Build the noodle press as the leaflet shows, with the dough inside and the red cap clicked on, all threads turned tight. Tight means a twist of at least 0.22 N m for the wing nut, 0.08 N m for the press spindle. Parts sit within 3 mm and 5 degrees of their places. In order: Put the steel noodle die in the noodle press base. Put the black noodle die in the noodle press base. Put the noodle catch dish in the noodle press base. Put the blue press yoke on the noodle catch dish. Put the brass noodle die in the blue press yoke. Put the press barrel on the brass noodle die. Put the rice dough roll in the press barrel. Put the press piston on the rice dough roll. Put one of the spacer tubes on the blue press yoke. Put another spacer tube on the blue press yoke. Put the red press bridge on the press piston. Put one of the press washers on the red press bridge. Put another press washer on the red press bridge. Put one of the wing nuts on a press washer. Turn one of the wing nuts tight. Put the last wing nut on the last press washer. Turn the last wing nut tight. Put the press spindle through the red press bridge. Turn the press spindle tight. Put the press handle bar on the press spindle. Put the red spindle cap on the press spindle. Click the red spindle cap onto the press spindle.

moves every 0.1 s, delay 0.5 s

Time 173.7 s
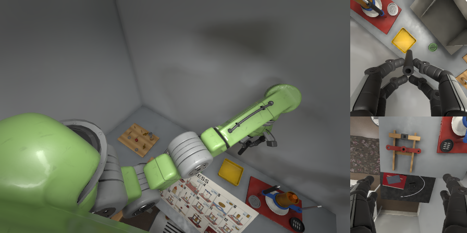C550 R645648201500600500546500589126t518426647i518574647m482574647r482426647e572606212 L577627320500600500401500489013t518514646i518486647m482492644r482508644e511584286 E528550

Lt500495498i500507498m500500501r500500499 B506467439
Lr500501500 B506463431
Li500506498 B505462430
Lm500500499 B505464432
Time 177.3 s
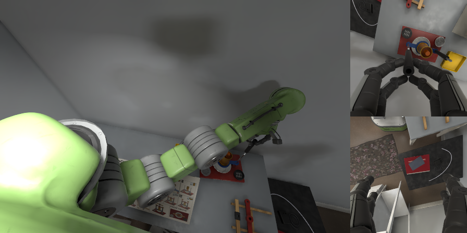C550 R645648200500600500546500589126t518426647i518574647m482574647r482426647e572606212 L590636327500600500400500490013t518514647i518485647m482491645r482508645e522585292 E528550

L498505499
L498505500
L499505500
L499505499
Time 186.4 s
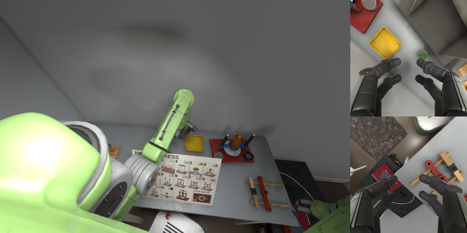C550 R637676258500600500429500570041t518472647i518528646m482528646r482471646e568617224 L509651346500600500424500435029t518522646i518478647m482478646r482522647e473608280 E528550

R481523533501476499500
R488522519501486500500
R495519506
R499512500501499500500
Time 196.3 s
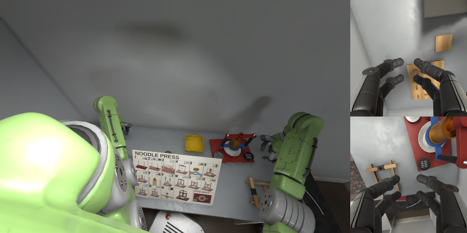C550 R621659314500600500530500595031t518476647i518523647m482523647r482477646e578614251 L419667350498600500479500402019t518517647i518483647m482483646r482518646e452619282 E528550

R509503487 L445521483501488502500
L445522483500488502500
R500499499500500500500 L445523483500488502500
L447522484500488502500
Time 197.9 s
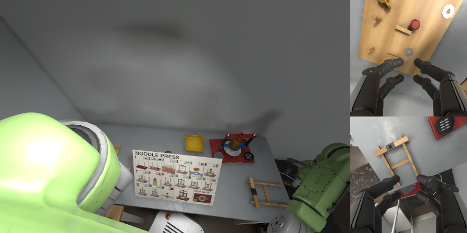C550 R637666291500600500548500588031t518476647i518523647m482523647r482477646e581619241 L354697330496600498528499404019t518517647i518483647m482483646r482518646e419619290 E528550

hold
R501500498
hold
hold
L501507499501500500500
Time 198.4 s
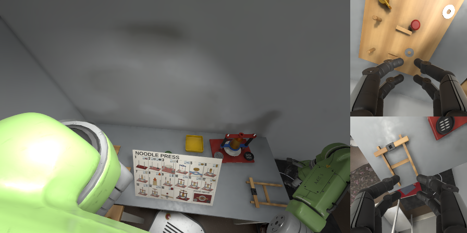C550 R638666291500600500548500588031t518476647i518523647m482523647r482477646e581619241 L354697331496600498528499404019t518517647i518483647m482483646r482518646e420619290 E528550

L502514499
L502520498
L501520498
L501517498
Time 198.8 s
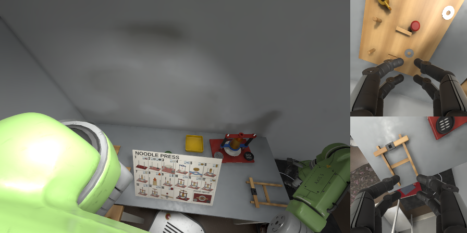C550 R638666291500600500548500588031t518476647i518523647m482523647r482477646e581619241 L354697331495600498528500404019t518517647i518483647m482483646r482518646e420619290 E528550

L500511499
L500505499
L501501499
hold
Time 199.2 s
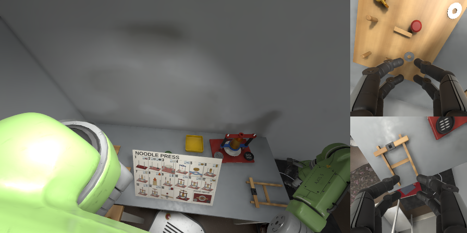C550 R638666291500600500548500588031t518476647i518523647m482523647r482477646e581619241 L354704331496600499528500404019t518517647i518483647m482483646r482518646e419620291 E528550

L501501499t500501500
Lt500497500i500503500m500502500r500498500
Lt500495500i500505500m500505500r500495500
hold
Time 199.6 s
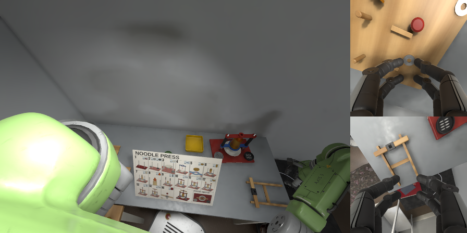C550 R638666291500600500548500588031t518476647i518523647m482523647r482477646e581619241 L354707331496600499528500404018t518517647i518483647m482483646r482518646e418620291 E528550

Lt500495500i500505500m500505500r500495500
Lt500495500i500505500m500505500r500495500
Lt500495500i500505500m500505500r500495500
Lt500499500i500506500m500505500r500495500
Lt500500499i500501499m500505500r500495500
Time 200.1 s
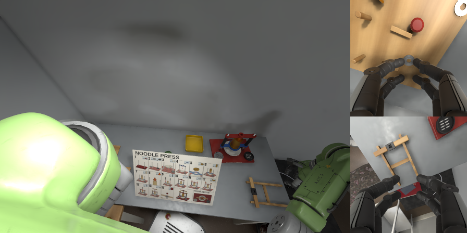C550 R637666291500600500548500588031t518476647i518523647m482523647r482477646e581619241 L354707331496600499528500404011t518513647i518486647m482486646r482514647e418620291 E528550

Lt500497499i500503499m500501500r500499500
Lt500493497i500508496m500505497r500495497
Lt500491497i500511496m500507496r500493496
L501499499
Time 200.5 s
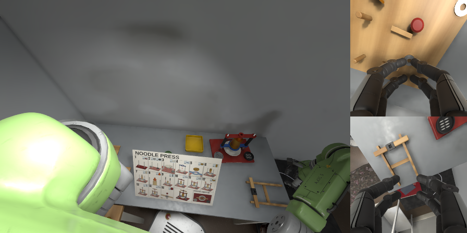C550 R637666291500600500548500588031t518476647i518523647m482523647r482477646e581619241 L354707331496600499528500404006t518511648i518489648m482492647r482509647e418620291 E528550

L501495499
L500490499
L500485499
L501484498
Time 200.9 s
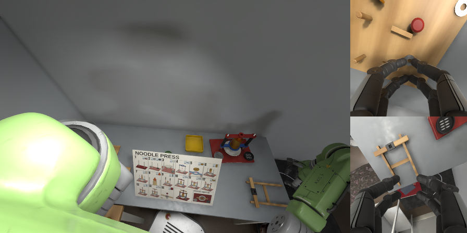C550 R637666291500600500548500588031t518476647i518523647m482523647r482477646e581619241 L354707331496600499528500404006t518511647i518489647m482494646r482507646e418620291 E528550

L501486498
L500491499
L500496499
hold
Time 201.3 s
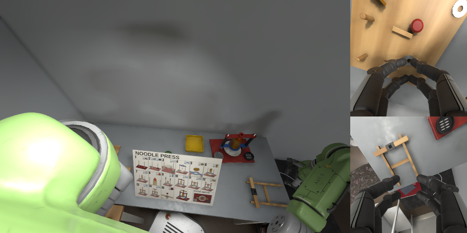C550 R638666291500600500548500588031t518476647i518523647m482523647r482477646e581619241 L355704331496600499528500404006t518510647i518488648m482494646r482506646e420620290 E528550

hold
L508493501500501500500
L518486505500503500500
Re500499500 L529478509500505501500e525511494
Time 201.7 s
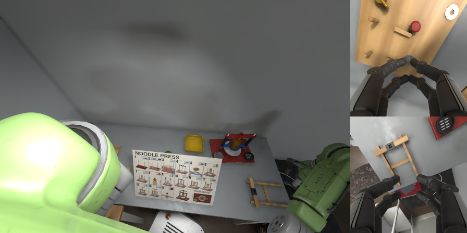C550 R638666291500600500548500588031t518476647i518523647m482523647r482477646e581619241 L354700331495600499528500404006t518510647i518488648m482494646r482506646e420620290 E528550

L538473511500506500500
L545469513500506500500
L549467514500507499500
L552468515500508499500
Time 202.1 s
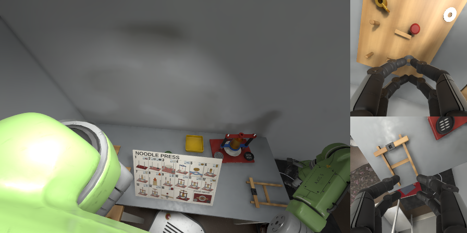C550 R638665291500600500548500588031t518476647i518523647m482523647r482477646e582619241 L358698332495600499526500404006t518510647i518488648m482494646r482506646e424621289 E528550

L552470514500508499500
L553471514500508499500
L554473513500508498500
L556475513500508498500
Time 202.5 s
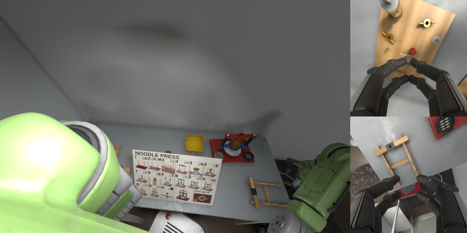C550 R637666291500600500548500588031t518476647i518523647m482523647r482477646e581618241 L375685337494600499518501402006t518510647i518488648m482494646r482506646e436624286 E528550

L557477513500508499500
L558479512500508499500e518493495
L559481512499508499500e516494496
L559484511499508499500
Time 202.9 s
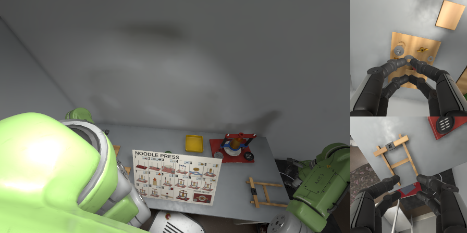C550 R637666291500600500548500588031t518476647i518523647m482523647r482477646e581618241 L397673344494600500506501400006t518510647i518488648m482494646r482506646e447622283 E528550

L560486510500508499500
L561490509500508498500
L561492509500508498500
L561494508500508499500
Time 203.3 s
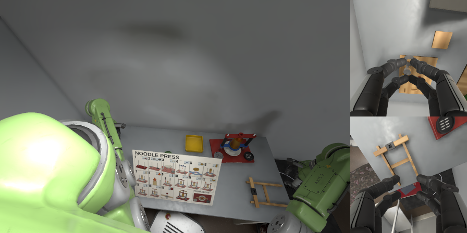C550 R637666291500600500548500588031t518476647i518523647m482523647r482477646e581619241 L421665349494600501494500400006t518510647i518488648m482494646r482506646e455620280 E528550

L562496507500508499500
L562498506499507499500
L562497505500507499500e513496510
L563496504500508499500e514497511
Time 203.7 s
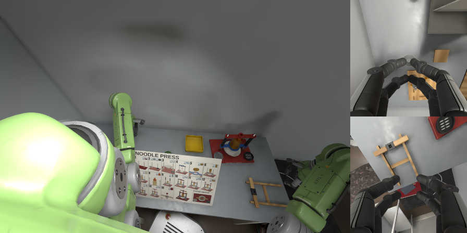C550 R637666291500600500548500588031t518476647i518523647m482523647r482477646e581619241 L446660353494600501483500401006t518510647i518488648m482494646r482506646e461617278 E528550

L562495504500508499500e516495514
L562495503500508498500e518494515
L562495502500507498500e520494516
L562494500500507499500
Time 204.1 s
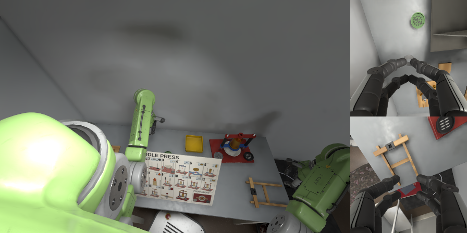C550 R637666291500600500548500588031t518476647i518523647m482523647r482477646e581619241 L472659356494600501472500404006t518510647i518488648m482494646r482506646e466614281 E528550

L562492499500508499500
L562492498500508499500
L561491498500508499500
L560490496500508499500
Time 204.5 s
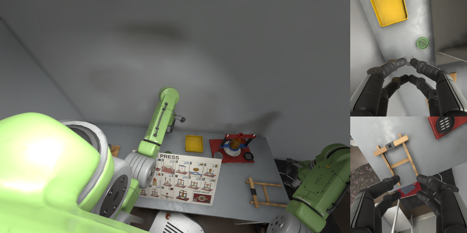C550 R637666291500600500548500588031t518476647i518523647m482523647r482477646e580619241 L498657358495600502462500408006t518510647i518488648m482494646r482506646e473612286 E528550

L560489494500508499500
L560488493500507499500e535487514
L561487493501507499500
L560488494501508499500
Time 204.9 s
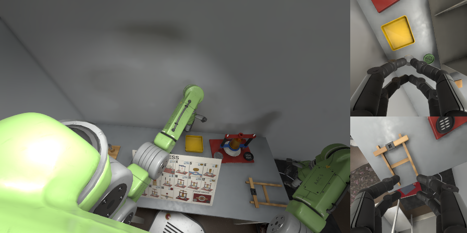C550 R637666291500600500548500588031t518476647i518523647m482523647r482477646e580619241 L524654357495600502452499413006t518510647i518488648m482494646r482506646e485607293 E528550

L558488494500508498500
L550495494500506498500
L539501495500505499500
L521510497
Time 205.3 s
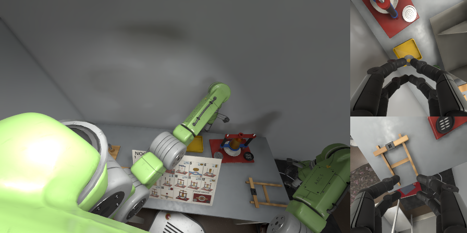C550 R637666291500600500548500588031t518476647i518523647m482523647r482477646e580618241 L549649355495600503442499418006t518510647i518488648m482494646r482506646e499600298 E528550

L506515499
L498512500
hold
L498500500501500499500
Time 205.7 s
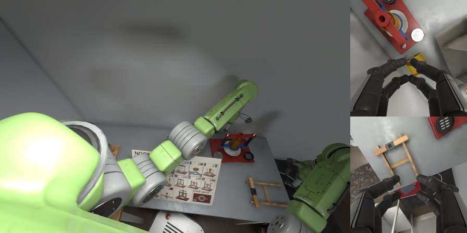C550 R637666291500600500548500588031t518476647i518523647m482523647r482477646e580618241 L570647352495600503435499424006t518510647i518488648m482494646r482506646e513592302 E528550

hold
hold
hold
hold
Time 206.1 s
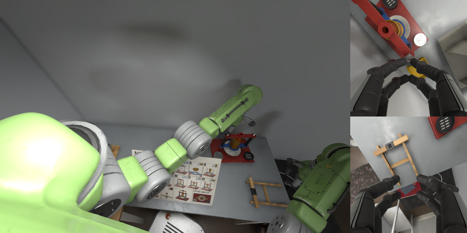C550 R637665291500600500548500588031t518476647i518523647m482523647r482477646e580618241 L573651352496600503434499425006t518510647i518488648m482494646r482506646e515594302 E528550

L496499500
hold
hold
L498499499
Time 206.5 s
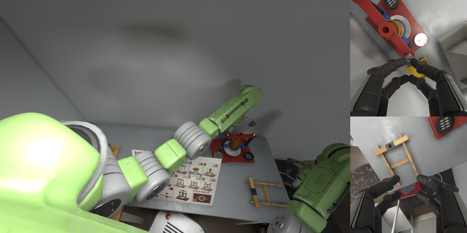C550 R637666291500600500548500588031t518476647i518523647m482523647r482477646e580618241 L573651352496600503434500425006t518510647i518488648m482494646r482506646e514594302 E528550

hold
hold
L498501499
L498503499
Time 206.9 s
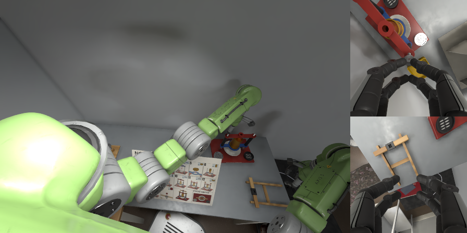C550 R637666291500600500548500588031t518476647i518523647m482523647r482477646e580618241 L572651352496600503434500425006t518510647i518488648m482494646r482506646e514594302 E528550

L499504498
L499505498
L499505499
L499505499
L499504499
L498505499
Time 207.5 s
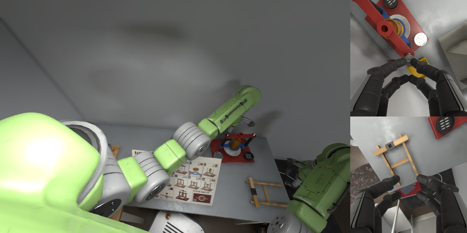C550 R637666291500600500548500588031t518476647i518523647m482523647r482477646e580618241 L572652352496600503434500425006t518510647i518488648m482494646r482506646e514595302 E528550

L498505500
L498503500
hold
hold
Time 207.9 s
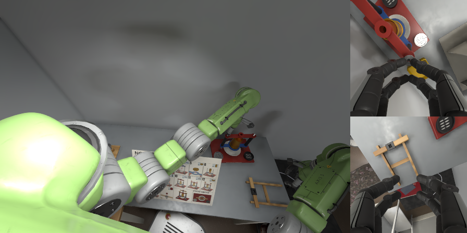C550 R637666291500600500548500588031t518476647i518523647m482523647r482477646e580618241 L573655352496600503434500425006t518510647i518488648m482494646r482506646e514596302 E528550

hold
L498498499t500498498i500506497m500500499r500500499
Lt500506499i500497498m500491500r500509500
Lt500511500i500491499m500486501r500514501
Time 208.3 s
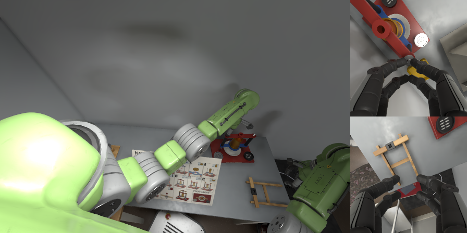C550 R637666291500600500548500588031t518476647i518523647m482523647r482477646e580618241 L572656352496600503434500425006t518510647i518488648m482494646r482506646e514597302 E528550

Li500490499m500487501
L498498499i500492500
L498490499i500497500
L495483499
L480486499m500499500
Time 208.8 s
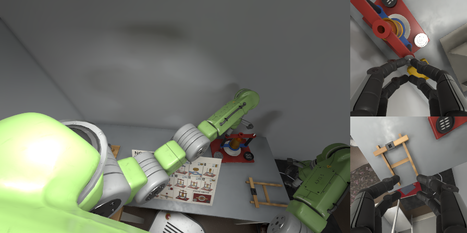C550 R637666291500600500548500588031t518476647i518523647m482523647r482477646e580618241 L572656352496600503434500425009t518513646i518488646m482490645r482510645e514597301 E528550

Re501499501 L463496498e476515493
L449505497e466522489
L441509497e462524486
L438512496499499501500e461523484
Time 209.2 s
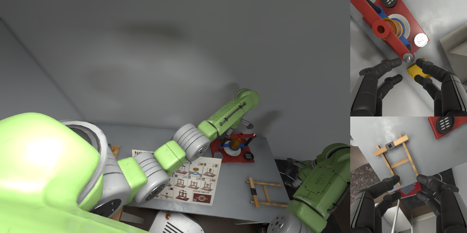C550 R637666291500600500548500588031t518476647i518523647m482523647r482477646e580618241 L572654352496600504434500425026t518521647i518479646m482480646r482520647e514595301 E528550

L439513496499499501500
L440511498
L440510499500499501500
L439508500
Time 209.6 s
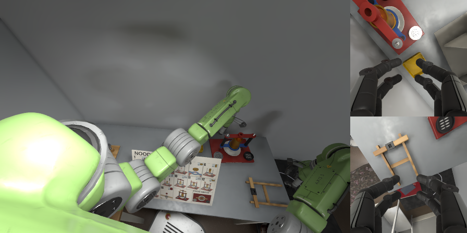C550 R637666291500600500548500588031t518476647i518523647m482523647r482477646e580618241 L557653351497600504434501425026t518521647i518479646m482479646r482521647e500604296 E528550

L438506501
L438504502500499501500
L438503503
L439501505e481508491
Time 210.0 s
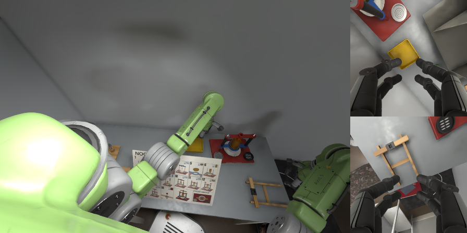C550 R637666291500600500548500588031t518476647i518523647m482523647r482477646e580618241 L532658351497600503435501424026t518521647i518479646m482479646r482521647e485612289 E528550

L438500506500499501500
L439498506
L439497506
L439498505500499501500
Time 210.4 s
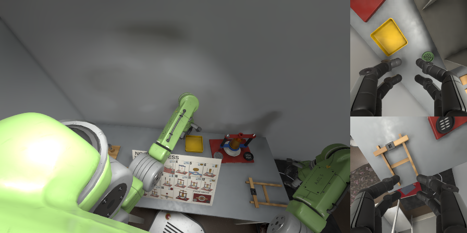C550 R637666291500600500548500588031t518476647i518523647m482523647r482477646e580618241 L507661351497600504436501423026t518521647i518479646m482479646r482521647e473615282 E528550

L439500502
L439503499500499501500
L439506495
L440509492500499501500
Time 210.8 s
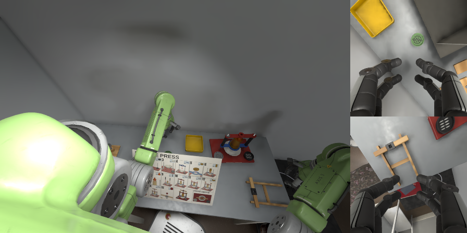C550 R637665291500600500548500588031t518476647i518523647m482523647r482477646e581618241 L482660354497600503437501423026t518521647i518479646m482479646r482521647e467617279 E528550

L442511489
L443514485500499501500
L444517482
L446520479500499501500
